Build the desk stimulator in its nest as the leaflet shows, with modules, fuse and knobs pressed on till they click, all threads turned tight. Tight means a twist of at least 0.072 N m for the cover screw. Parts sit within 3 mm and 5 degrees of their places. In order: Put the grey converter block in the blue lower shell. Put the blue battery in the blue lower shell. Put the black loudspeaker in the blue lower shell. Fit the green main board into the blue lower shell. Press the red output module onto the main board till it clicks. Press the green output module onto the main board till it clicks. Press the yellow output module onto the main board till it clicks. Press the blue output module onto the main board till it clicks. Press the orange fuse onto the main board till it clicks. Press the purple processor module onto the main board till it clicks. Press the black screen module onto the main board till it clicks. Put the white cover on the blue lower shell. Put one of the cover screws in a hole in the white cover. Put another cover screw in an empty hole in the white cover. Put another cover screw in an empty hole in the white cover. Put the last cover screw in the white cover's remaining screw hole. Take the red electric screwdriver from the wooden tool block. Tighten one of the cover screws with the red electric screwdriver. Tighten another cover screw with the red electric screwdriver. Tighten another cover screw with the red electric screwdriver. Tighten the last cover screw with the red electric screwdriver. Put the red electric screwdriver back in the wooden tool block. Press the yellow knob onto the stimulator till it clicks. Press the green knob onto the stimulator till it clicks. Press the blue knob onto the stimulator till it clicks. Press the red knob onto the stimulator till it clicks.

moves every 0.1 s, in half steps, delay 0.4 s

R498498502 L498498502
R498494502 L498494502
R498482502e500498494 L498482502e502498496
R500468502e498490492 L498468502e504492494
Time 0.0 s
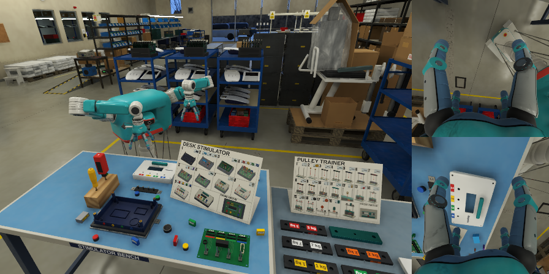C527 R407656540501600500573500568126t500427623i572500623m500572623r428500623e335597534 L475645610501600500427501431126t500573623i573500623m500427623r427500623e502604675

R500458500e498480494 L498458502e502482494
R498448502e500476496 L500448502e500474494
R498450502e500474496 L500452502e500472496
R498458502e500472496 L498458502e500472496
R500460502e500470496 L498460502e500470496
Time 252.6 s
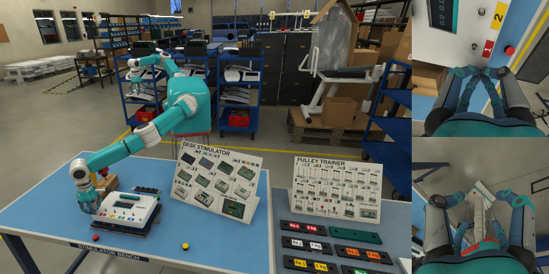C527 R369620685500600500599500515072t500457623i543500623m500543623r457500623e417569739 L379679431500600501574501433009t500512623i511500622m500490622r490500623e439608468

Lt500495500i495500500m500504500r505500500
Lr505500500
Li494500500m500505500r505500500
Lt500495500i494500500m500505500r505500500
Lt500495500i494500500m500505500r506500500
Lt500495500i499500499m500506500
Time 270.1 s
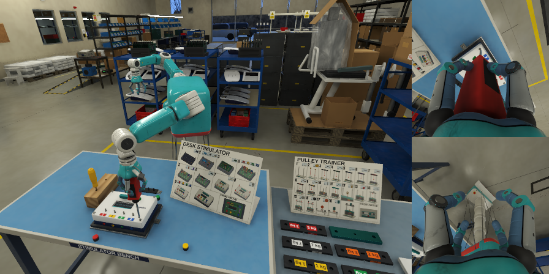C527 R369620685500600500599500515072t500457623i543500623m500543623r457500623e417569739 L432642421500600499496499400035t500524621i524500622m500476622r476500622e486574467

L500510502
L500512500
hold
hold
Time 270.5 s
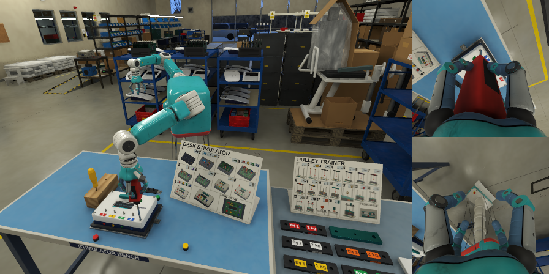C527 R369620685500600500599500515072t500457623i543500623m500543623r457500623e417569739 L433644421499600499496499400035t500524621i524500622m500476622r476500622e487575467

L502512500502502498500
hold
Li459501467r541501469
L502514498i459501468m499541467r541501469
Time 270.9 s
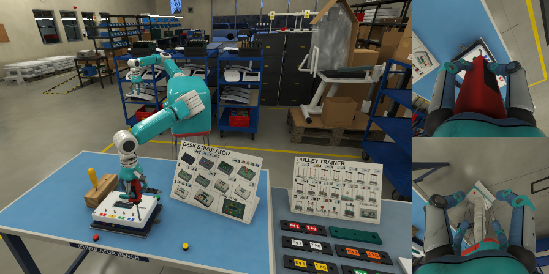C527 R369620685500600500599500515072t500457623i543500623m500543623r457500623e417569739 L433644421499600499496499400035t500524621i524500622m500476622r476500622e486575467

Li459501468m499541467r541501469
L500512500t500471483i459501468m499541467r541501469
Li459501468m499542467r541501469
Li459501468m499541467r541501469
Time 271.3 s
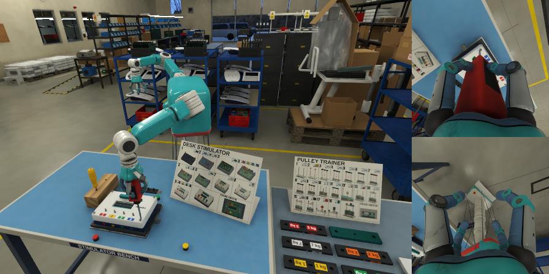C527 R369620685500600500599500515072t500457623i543500623m500543623r457500623e417569739 L433645421499600500496500400035t500524621i524500621m500476622r476500622e486575466

L502512500500502498500t500471482i459501468m499541467r541501469
L500512500i459501468m499541467r541501469
Li459501468m499541467r541501469
L502512500i459501467m499541467r541501469
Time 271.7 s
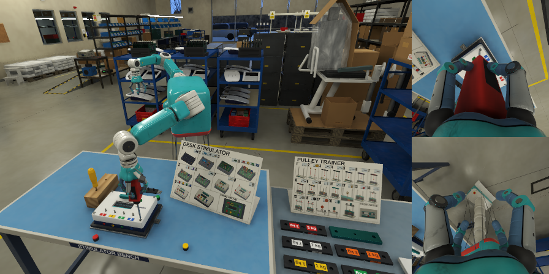C527 R369620685500600500599500515072t500457623i543500623m500543623r457500623e417569739 L433645421499600500496500400035t500524622i524500621m500476621r476500622e486575466

Li459501467m499541467r541502469
Li459501468m499541468r541502469
L500514500i459502468m499541468r541502469
Li459502468m499541468r541502469
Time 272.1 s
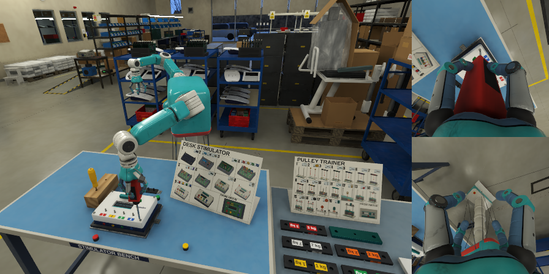C527 R369620685500600500599500515072t500457623i543500623m500543623r457500623e417569739 L433645421499600499495499400035t500524621i524500621m500476621r476500622e486575466

L502512502i459502467m499541467r541502469
L504512500502502498500i459502468m499541468r541502469
Li459502468m499541468r541502469
Li459502468m499541468r541502469
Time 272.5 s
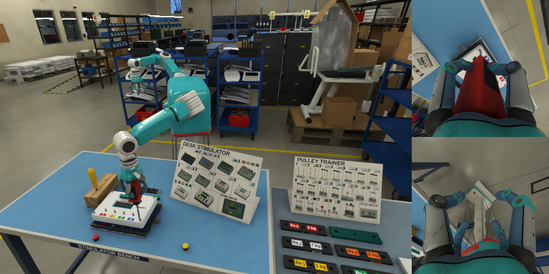C527 R369620685500600500599500515072t500457623i543500623m500543623r457500623e417569739 L433645421499600499495499400035t500524621i524500621m500476621r476500622e486575466

L500512500i459502468m499541468r541502469
Li459502468m499541468r541502469
L504512500i459502467m499541468r541502469
Li459502467m499541468r541502469
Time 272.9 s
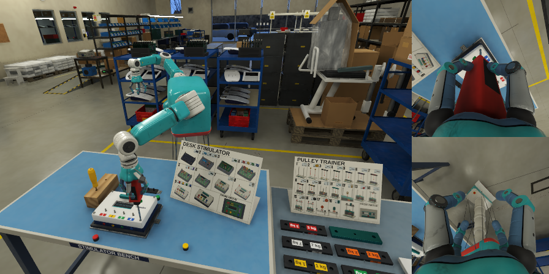C527 R369620685500600500599500515072t500457623i543500623m500543623r457500623e417569739 L433645421499600499494499400035t500524621i524500621m500476621r476500622e486575466

Li459502468m499541468r541502469
L500514500i459502468m499541468r541502469
Li459502468m499541468r541502469
L502512500502502498500i459502468m499541468r541502469
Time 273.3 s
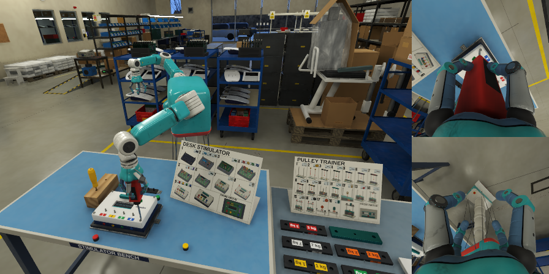C527 R369620685500600500599500515072t500457623i543500623m500543623r457500623e417569739 L433645421499600500494500400035t500524621i524500621m500476621r476500622e486575466

Li459502467m499541468r541502469
L500510500i459502467m499541468r541502469
L502512502i459502467m499541468r541502469
L502512500i459502468m499541468r541502469
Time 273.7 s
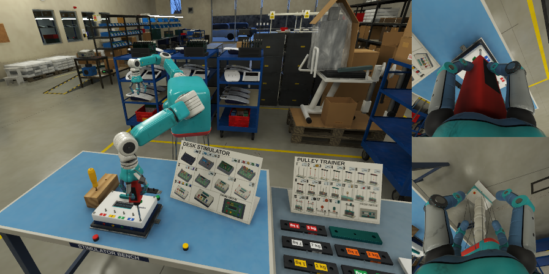C527 R369620685500600500599500515072t500457623i543500623m500543623r457500623e417569739 L433646421499600499494499400035t500524621i524500621m500476621r476500622e486575466

L502510500500502500500i459502468m499541468r541502469
L502512500i459502468m499541468r541502469
Li459502467m499541468r541502468
Li459502468m499541469r541502469
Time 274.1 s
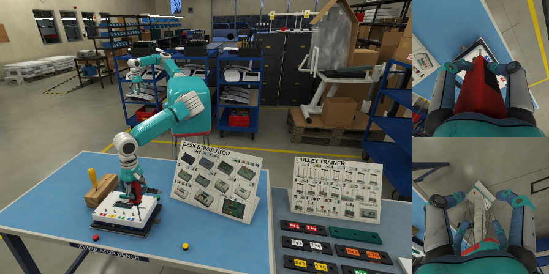C527 R369620685500600500599500515072t500457623i543500623m500543623r457500623e417569739 L433646421499600499494499400035t500524621i524500621m500476621r476500622e486575466

Li459502468m499541469r541502469
Li459502468m499541469r541502469
L500498498500500500500i459502468m499541469r541502469
Li459502468m499541469r541502469
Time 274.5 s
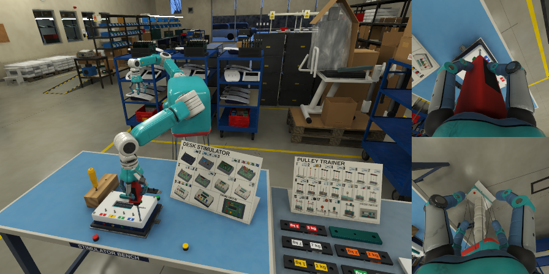C527 R369620685500600500599500515072t500457623i543500623m500543623r457500623e417569739 L433646421499600499494499400035t500524621i524500621m500476621r476500622e486575466

Li460502467m499541468r541502468
Li459502467m499541468r541502468
Li459502467m499541468r541502468
Li459502467m499541468r541502468
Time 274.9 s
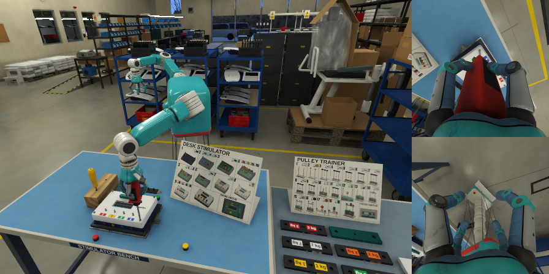C527 R369620685500600500599500515072t500457623i543500623m500543623r457500623e417569739 L433646420499600499496499400035t500524621i524500621m500476621r476500622e486575466

L502498500500498500500i459502467m499541468r541502468
L502498500500488500500i459502467m499541468r541502468
L502496500500484500500i459502467m499541468r541502468
L502494500498484500500i459502467m499541468r541502468
L502492500498488500500i459502467m499541468r541502468
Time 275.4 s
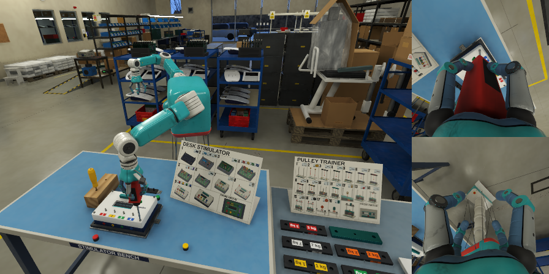C527 R369620685500600500599500515072t500457623i543500623m500543623r457500623e417569739 L433646420499600499497499400035t500524621i524500621m500476621r476500622e486575466

L502486500i459502467m499541469r541502468
L502484500t500470481i459502467m499541469r541502468
Li459502467m499541469r541502468
Li459502467m499541468r541502468
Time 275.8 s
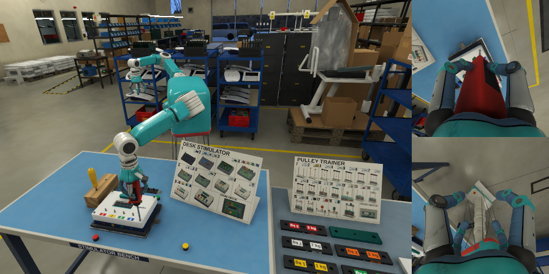C527 R369620685500600500599500515072t500457623i543500623m500543623r457500623e417569739 L433646420499600499508499400035t500524621i524500621m500476621r476500622e486575466

Li459502467m499541468r541502468
Li459502467m499541468r541502468
Li459502467m499541468r541502468
L502492506i459502467m499541469r541502468
L504480526i459502467m499541469r541502468
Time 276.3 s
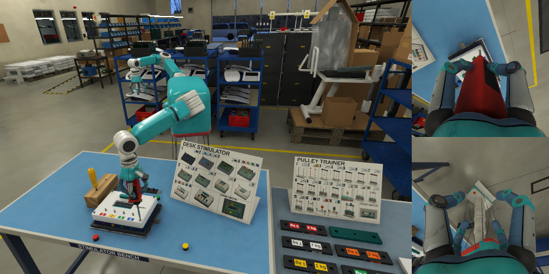C527 R369620685500600500599500515072t500457623i543500623m500543623r457500623e417569739 L433644420499600499510499400035t500524621i524500621m500476622r476500622e487574467

L511470553i459502467m499541469r541502468
L519474583502500500500i459502467m499541469r541502468
L522484604i459502467m499541469r541502468
L522490604502500498500i459502467m499541469r541502468
L518492593i459502467m499541469r541503468e536472532
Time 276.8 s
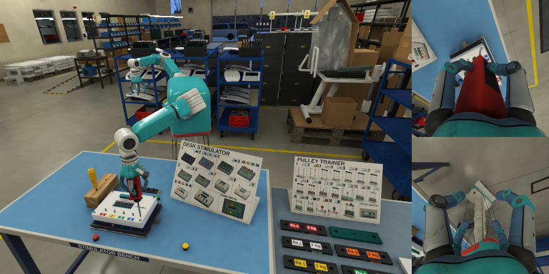C527 R369620685500600500599500515072t500457623i543500623m500543623r457500623e417569739 L433642424499600499509499400035t500524621i524500621m500476622r476500622e488573468

L515494575i459502467m499541469r541503468
L511498553502500500500i459502467m499541469r541503468
L506504526i459502467m499541469r541503468
L502508508i459502467m499541469r541503468
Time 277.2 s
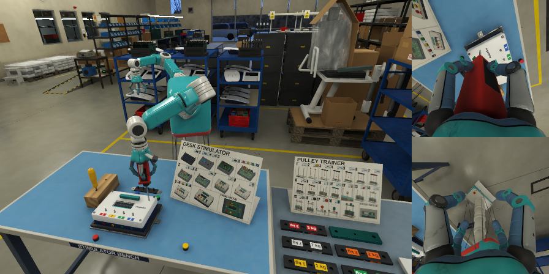C527 R369620685500600500599500515072t500457623i543500623m500543623r457500623e417569739 L438640445500600499509499400035t500524621i524500621m500476622r476500622e498563475

L500506502i459502467m499541469r541503468
L500502500i459502467m499541469r541503468
L502498500i459503467m499541469r541503468
Li460503467m499541469r541503468
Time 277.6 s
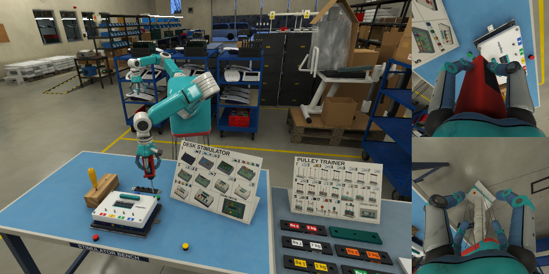C527 R369620685500600500599500515072t500457623i543500623m500543623r457500623e417569739 L440641455500600500509500400035t500524621i524500621m500476622r476500622e502560479

Li460503467m499541469r541503468
Li460503467m499541469r541503468
Li459503467m499541469r541503468
Li459503467m499541469r541503468
L502496500i459503467m499541469r541503468
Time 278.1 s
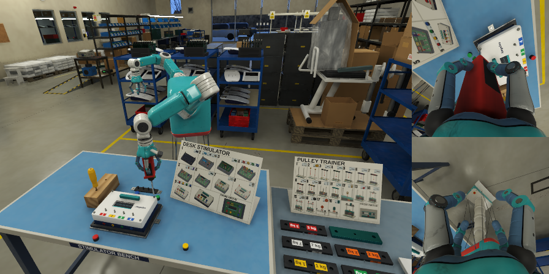C527 R369620685500600500599500515072t500457623i543500623m500543623r457500623e417569739 L440642455500600500509500400035t500524621i524500621m500476622r476500622e501560479

L502502498i459503467m499541469r541503468
L500508498i459503467m499541469r541503468
L500510500i459503467m499541469r541503468
L502508500i459503467m499541469r541503468
L502508500i459503467m499541469r541503467
L500510502i460503467m499541469r541503467
L500512502i460503468m499540470r541503468
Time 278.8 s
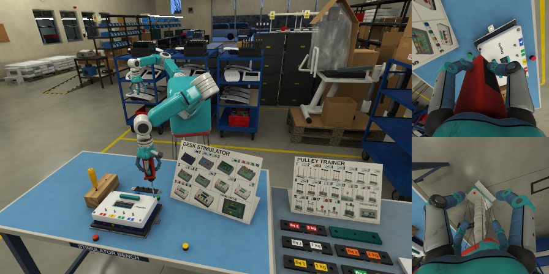C527 R369620685500600500599500515072t500457623i543500623m500543623r457500623e417569739 L440643454500600500509500400035t500524621i524500621m500476622r476500622e501561479

L502512500i460503468m499540470r541503468
Li460503468m499540470r541503468
L502510500i460503468m499540470r541503468
L502510500502502498500i460503468m499540470r541503468
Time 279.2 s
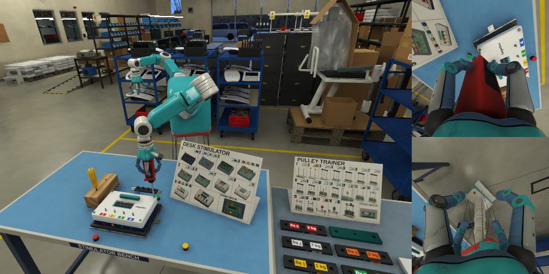C527 R369620685500600500599500515072t500457623i543500623m500543623r457500623e417569739 L440645454499600500509500400035t500524621i524500621m500476622r476500622e500561478

Li460503468m499540470r541503468
Li460503468m499540470r541503468
Li460503468m499540470r541503468
Li460503468m499540470r541503468
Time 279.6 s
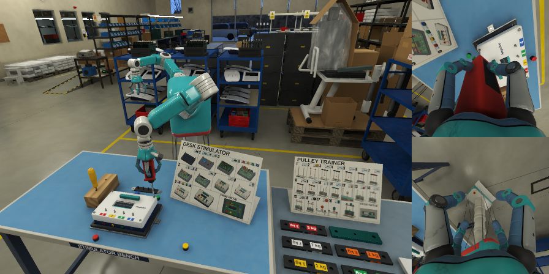C527 R369620685500600500599500515072t500457623i543500623m500543623r457500623e417569739 L440645454499600500509500400035t500524621i524500621m500476622r476500622e500561478

Li460503468m499540470r541503468
L502510500500502500500i460503468m499540470r541503467
Li460503468m499540470r541503467
Li460503469m499540470r541503468
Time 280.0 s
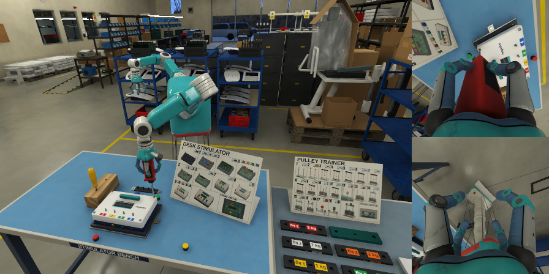C527 R369620685500600500599500515072t500457623i543500623m500543623r457500623e417569739 L440645454500600500509500400035t500524621i524500621m500476622r476500622e500561478

Li460503469m499540470r541503468
L502510500i460503468m499540470r541503467
Li460503468m499540470r541503467
Li460503468m499540470r541503467
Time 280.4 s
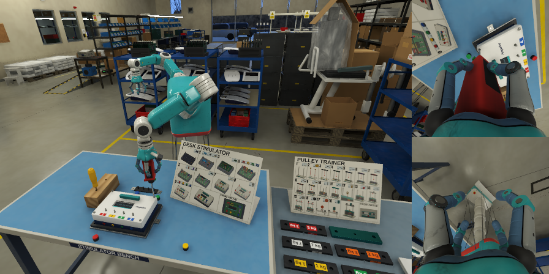C527 R369620685500600500599500515072t500457623i543500623m500543623r457500623e417569739 L440645454499600500508500400035t500524621i524500621m500476622r476500622e500561478

Li460503469m499540470r541503468
L502510500i460503468m499540470r541503467
Li460503468m499540470r541503467
L504510500500502498500i460503468m499540470r541503467
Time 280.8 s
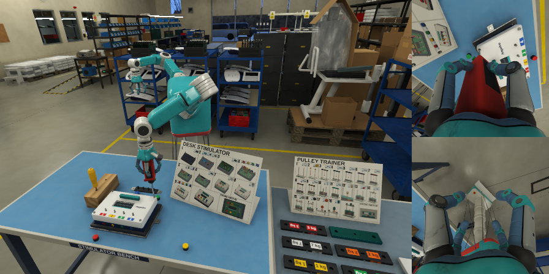C527 R369620685500600500599500515072t500457623i543500623m500543623r457500623e417569739 L440646454499600500508500400035t500524621i524500621m500476622r476500622e500561478

Li460503468m499540470r541503467
L502510502i460503468m499540470r541503467
Li460503468m499540470r541503467
L502510500i460503468m499540470r541503467
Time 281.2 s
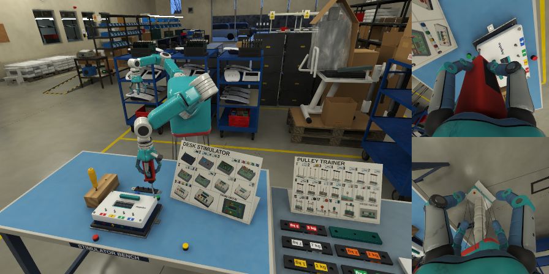C527 R369620685500600500599500515072t500457623i543500623m500543623r457500623e417569739 L440646454499600500508500400035t500524621i524500621m500476622r476500622e500561478

Li460503468m499540470r541503467
Li460503468m499540470r541503467
Lt500470480i460503468m499540470r541503467
L502510500502502500500i460503468m499540470r541503467
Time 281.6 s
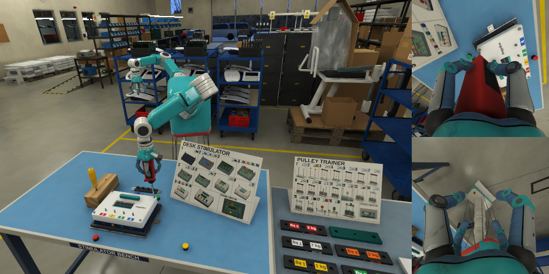C527 R369620685500600500599500515072t500457623i543500623m500543623r457500623e417569739 L440646454500600500507500400035t500524621i524500621m500476622r476500622e500561478

Li460503468m499540470r541503467
L504510500i460503468m499540470r541503467
Lt500470481i460503469m499540470r541503467
L502510500i460503469m499540470r541503467
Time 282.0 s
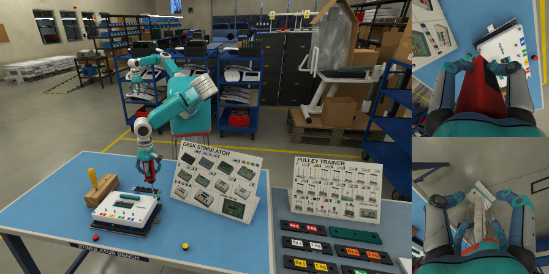C527 R369620685500600500599500515072t500457623i543500623m500543623r457500623e417569739 L440646454500600500507500400035t500524621i524500621m500476622r476500622e500561478

L502510500i460503469m499540470r541503467
Li460503468m499540470r541503467
Li460503468m499540470r541503467
L502510500500504498500i460503469m498540470r541503467
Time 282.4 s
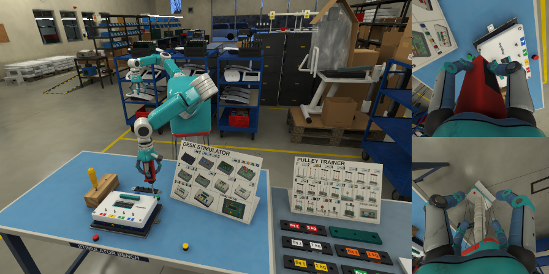C527 R369620685500600500599500515072t500457623i543500623m500543623r457500623e417569739 L440646454499600500507500400035t500524621i524500621m500476622r476500622e500561478

L500498498500500500500i460503469m498540470r541503467
Li460503469m498540470r541503467
Li460503469m498540470r541503467
Li460503469m498540470r541503467
